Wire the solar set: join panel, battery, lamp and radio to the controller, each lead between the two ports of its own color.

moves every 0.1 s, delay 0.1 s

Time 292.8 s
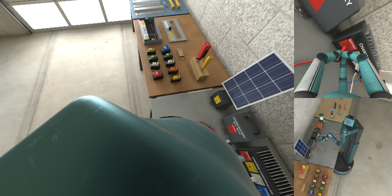C564 R623665242587548510534456417000t500491652i504502650m492505653e518645242 E541564

R502498501t500511494i491495494m515491490
R503497501t500506497i496498498m510494494
R504498501t500505498i498499499m508495496
hold
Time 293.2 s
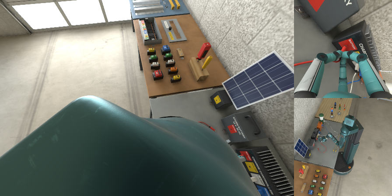C564 R623664242587548510534456417000t500491652i505503650m492504653e518645242 E541564

hold
Rt500499500i502501502m501500499
Ri500500502
Ri499499502m501500500
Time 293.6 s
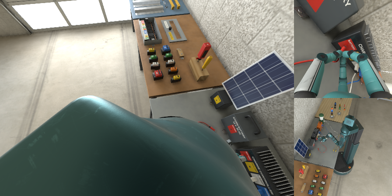C564 R624664242587548510534456417002t500489653i506504652m492505653e518645242 E541564

Rt500502500i500500499m503498499
Rt500507497i494497496m509495495
R502501500i493496495m510494494
R503501501i494497497m509495495
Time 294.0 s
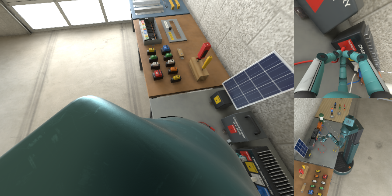C564 R624664242587548510534456417001t500490653i505503651m491505653e518645241 E541564

R505500502i495497496m510494494
R507500502t500508496i493496496m511493493
R508501501t500509495i492495495m513492492
R507502501t500510495i490494494m514492491
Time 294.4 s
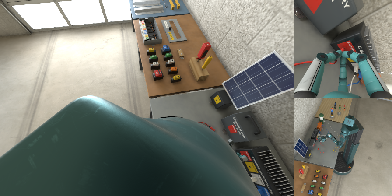C564 R626664243588547510533456417000t500491652i505503651m492505653e520645241 E541564

R506502501t500511494i489493492m515491490
R506502500t500512494i488493492m516491490
R507502500i487493491m516491489
R507503501
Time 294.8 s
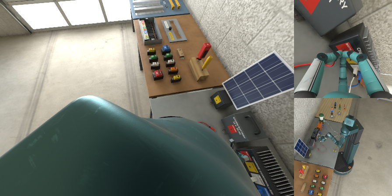C564 R628664243588547510533456417000t500492652i505503651m493504652e522644241 E541564

R506503500
R504504500t500511494
hold
hold
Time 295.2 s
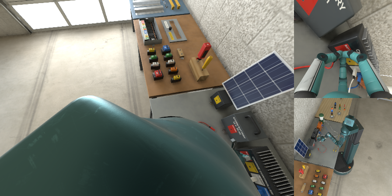C564 R629663243588547510533455417000t500492652i505503650m494504652e523644241 E541564

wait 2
R501502500
R500500500m515491490
R500499500t500505496i493496495m509495494
Rt500495499i504502499m498501498
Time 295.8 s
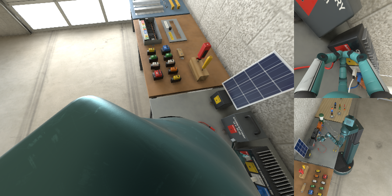C564 R628663243588547510533456417000t500492651i505503651m493504652e522644241 E541564

R499499499t500488501i512507502m490506501
Ri512507502m490506501
R496499500i509505502
R494500499
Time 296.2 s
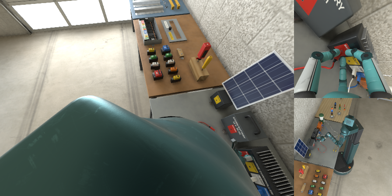C564 R628663243587547510534456417021t500480652i516509652m484509652e522644241 E541564

R492500499t500499500
R492501498
R492503499
R494505499
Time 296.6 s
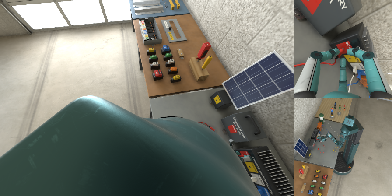C564 R624663243587547510534456417024t500480652i518510652m483510652e519645241 E541564

R496506499
R498506499
hold
hold
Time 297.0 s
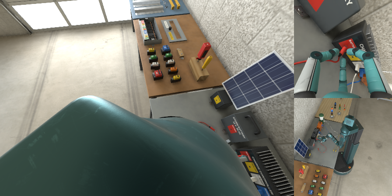C564 R623665242588547510533456417024t500480652i518510652m483510652e517645242 E541564

hold
R500505500
R500510501t500502500i498499500m502499500
Rt500505500i496498500m504498500
R500503500
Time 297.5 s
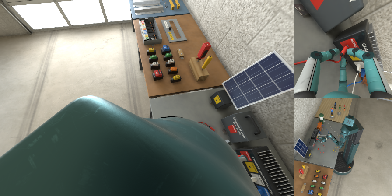C564 R623668242587547510534456417022t500481652i517510652m483510652e517645242 E541564

Rt500505500i501500500m504498500
Rt500505500m504498500
R500500500t500505500m504498500
Rt500505500m504497500
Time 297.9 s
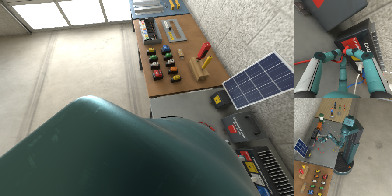C564 R623668242587547510534456417014t500487652i517510652m488507653e517645242 E541564

Rt500505500m504497500
Rt500499500m505497500
Rt500501500m501499500
Rt500507496i492495496m507496495
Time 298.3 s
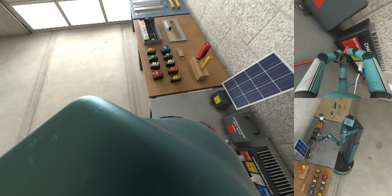C564 R623668242587547510534456417010t500490653i517510652m492505653e517645242 E541564

Rt500513494i486492493m513492491
Rt500514493i483490491m516491489
R500499500t500510495i486492493m512493492
R501498500
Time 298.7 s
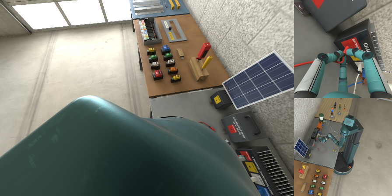C564 R623668242588547510533456417005t500493652i516509652m494504652e517645242 E541564

R503497501
R505497501
Rt500511494i485492492m513492491
Rt500513493i484491491m515491490
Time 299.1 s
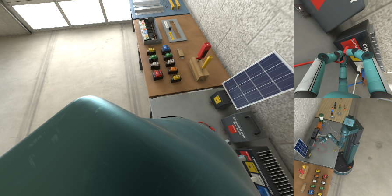C564 R624667243587548510534456417005t500493652i515509652m494503651e518645242 E541564

Rt500514492i482490490m517490488
hold
hold
R506500500
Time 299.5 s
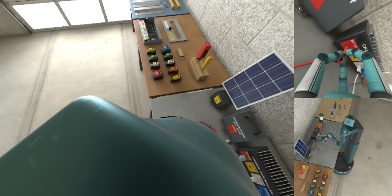C564 R624667243587548510534456417004t500493652i515509652m494503651e518645242 E541564

R508501500
R509501500
R510501500
R511501500
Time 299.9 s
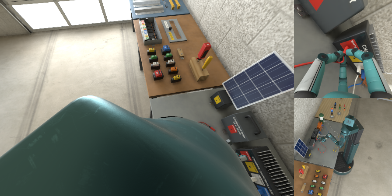C564 R626667243587548510534456417004t500493652i515509652m494503651e520645241 E541564

R511500500
R513500500
R515500501
hold
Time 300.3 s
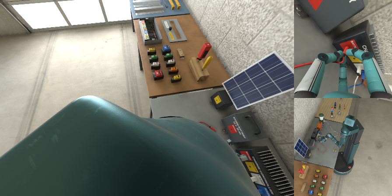C564 R627667243587548510534456417004t500493651i515509651m494503651e522645241 E541564

hold
R510500500
R505500499
R502500499
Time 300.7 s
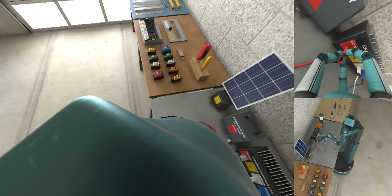C564 R626667243587547510534456417004t500493651i515509652m494503651e520645241 E541564

R499500499
R498500499
R498500499
hold
R498500499
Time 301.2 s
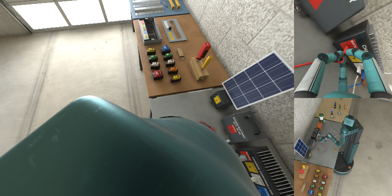C564 R625667242588547510534456417004t500493651i515509652m494503651e518645241 E541564

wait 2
Rt500511494i484491491m514492490
R499500499t500501497i491495495m504498496
Rt500490500i499500499m492505500
Rt500487501i503502501m488507501
Rt500487502m487507502
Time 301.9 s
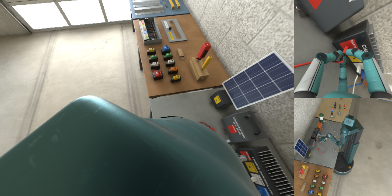C564 R625667242588547510534456417011t500487651i515509651m491505651e518645241 E541564

Rt500494501m493504502
hold
Rt500501500
hold
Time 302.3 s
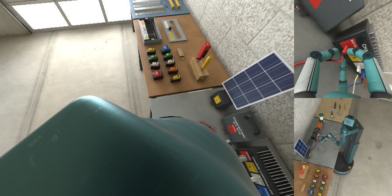C564 R625667242587547510534456417026t500479653i518511653m481511653e518645241 E541564

R499499500m501500500
hold
R499499500
R499499500
R497498500
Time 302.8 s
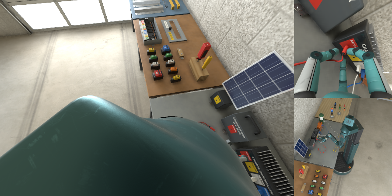C564 R624667242587547510533456417025t500479653i518511653m482511653e518645242 E541564

R495497499500500501500t500495500i504503500m496503500
R491496498500500502500t500491500i508504500m492504500
R488494496500500504500
R485491494499500506500
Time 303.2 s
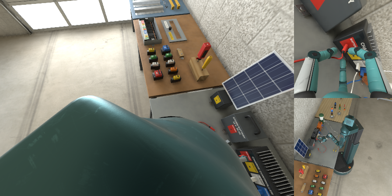C564 R621665242586550510535457417040t500471653i524514653m476514653e517645242 E541564

R485488492499500507500
R486488492499500506500
R488489493499500505500
R490490493499500505500
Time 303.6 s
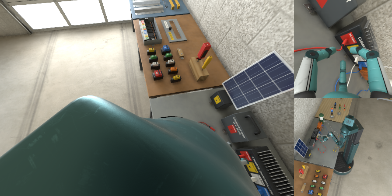C564 R615661238581557509538459418043t500470653i526515653m474515653e517645241 E541564

R494492495
hold
hold
hold
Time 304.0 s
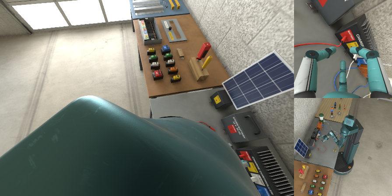C564 R613659237580560509540459418043t500470653i526515653m474515653e519645241 E541564

R497498509499504501500t500505500i496497500m504497500
R494497519498509501500t500504499i494497498m506497498
R490498530498514502500t500502500i498499500m502499500
R488499537498518501500t500503499i497498499m504498499
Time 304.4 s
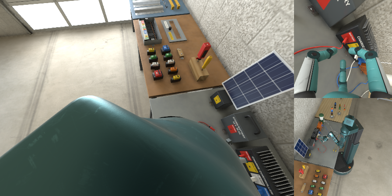C564 R610658245579562496528458414035t500474652i522513652m478513652e513645243 E541564

R485501543498520501500t500508497i491495496m510494496
R482503546498522500500t500501499i498499499m502499499
R481504547498522499500t500498501i502501501m497502501
R480504548499522497500
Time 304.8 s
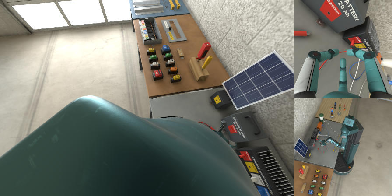C564 R604659261574561473504455411027t500477651i519511651m482511651e506645243 E541564

R479504546500521496500i503502502
R479505544501520495500
R481505538501518495500
R483505532500515495500
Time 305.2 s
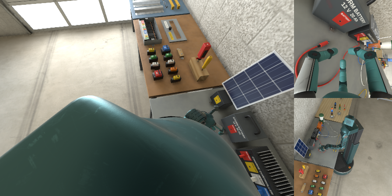C564 R596661278568556453476456414033t500475652i522512653m479512652e511645245 E541564

R486504524500512496500
R489503518501509496500
R494501510
hold
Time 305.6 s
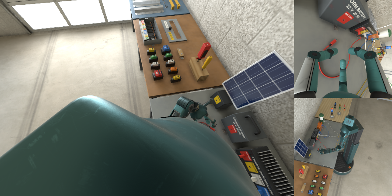C564 R591662285564553444463458417033t500475652i522512653m479512652e514645250 E541564

hold
R500500500
Ri498499500m500500501
R504502501t500504501i495497500m503498501
R510504501500501500500m504498500
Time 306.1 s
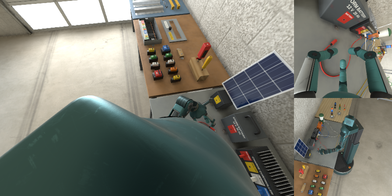C564 R592662286564553444463458417031t500476652i520511653m479512653e514645251 E541564

R515507500t500505500m505497500
R518510500t500503498i496498498m505497498
R518514500t500502500i499500500m501499500
R517517500500500500500
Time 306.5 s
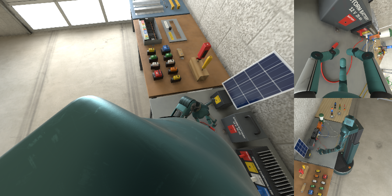C564 R597665286563553444462458418020t500481652i516509652m484509652e516644253 E541564

R512519500
R507518499500500500500
R503514499
R501511499500500500500t500502500i498499500m502499500
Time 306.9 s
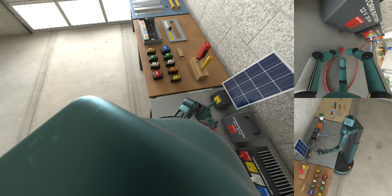C564 R602672285563553443462458418021t500481653i516510653m483510653e517644253 E541564

R500507500t500506500i495497500m504497500
R500504500
Rt500505500i495497500m505497500
R500502500t500502499i498499499m502499499
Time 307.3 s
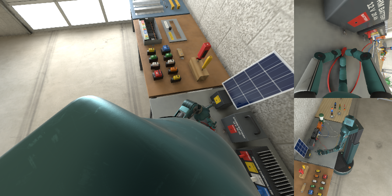C564 R602675285563553443462458418011t500487653i512507653m487507652e517644253 E541564

R500502500t500506497i493496496m507496496
Rt500508496i491495495m509495495
Rt500506498i494497497m506497497
Ri496498498m507496497
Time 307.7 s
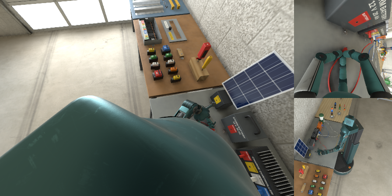C564 R602675285563553443462457418002t500490652i506503649m490506651e517644253 E541564

Rt500506497i496498498m508496496
R500500500t500507496i495497497m509495495
R500497500t500506497i497498498m507496496
R500494500
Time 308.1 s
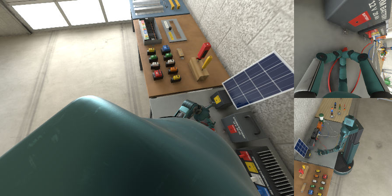C564 R602675285563553443462457418001t500490652i505503649m490505651e517644253 E541564

R500491500
R500489500t500503498i500500501m504498498
R500486500
R500486500
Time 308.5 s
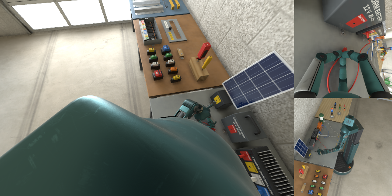C564 R602672285563553443462458418002t500489652i506503650m490506651e517644253 E541564

Ri499499499
R500497500
hold
hold
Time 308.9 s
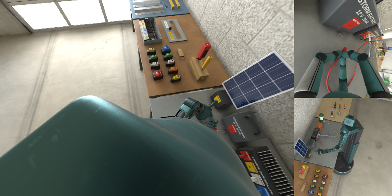C564 R602669285563553443462458418002t500489652i506503650m490506651e518644254 E541564

R501493499500497500500
R502487497500493501500
R503490493500486502500
R504497489499481502500
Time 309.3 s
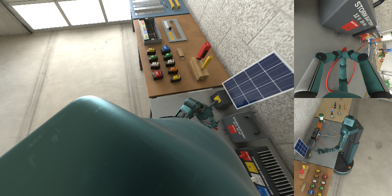C564 R602665285566554448468457415002t500489652i506503650m490506651e516645251 E541564

R505498487499476501500
R506496486500472500500
R506496486501470499500
R505497486501471498500
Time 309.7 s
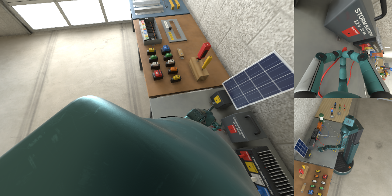C564 R605664280580554474500457410002t500489652i506503650m490506651e507645242 E541564

R503497488500473497500
R502498489500475496500
R501499492500479496500
R502500495501483496500
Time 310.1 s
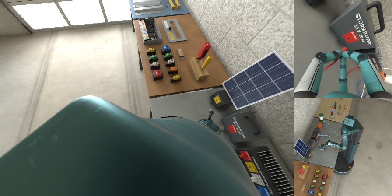C564 R606663276586551505530457415002t500489652i506503650m490506651e501645242 E541564

R505502499501489497500
R509504501500495498500
R508503502
hold
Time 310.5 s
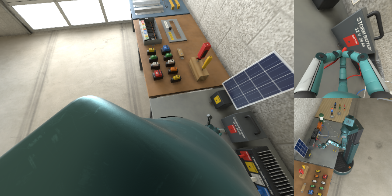C564 R609664276586548516540456419002t500489652i506503650m490506651e503645243 E541564

hold
hold
R503499500500499500500
R507499501
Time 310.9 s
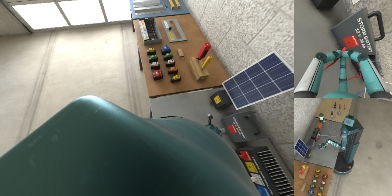C564 R609664276586548516540456420002t500489652i506503650m490506651e503645243 E541564

R510499502500499500500
R510500503
R509500502500499500500
R508499502
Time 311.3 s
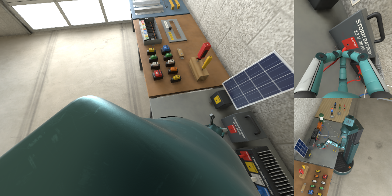C564 R613664277586548517541456420002t500489652i506503650m490506651e507645244 E541564

R507499501
R505500501
R504500501
R503500501
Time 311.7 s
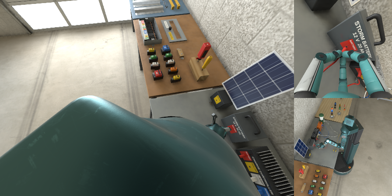C564 R615664277586548518541456420002t500489652i506503650m490506651e510645244 E541564

R502501500
R501501499
R501501499
hold
